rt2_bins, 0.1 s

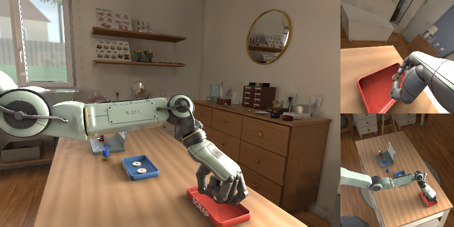R 831 148 28, 0 0 -100, 82 -58 0, 13, tips 23 34 129, 24 78 130, 8 53 76, -13 51 67. Base. Camera 698 -331 345, 0 98 -18, 100 0 2

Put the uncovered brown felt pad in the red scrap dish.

0 128 129 122 128 128 128 255 128 128 128 128 128 128 128 128 128 128 128 128 128 128 128
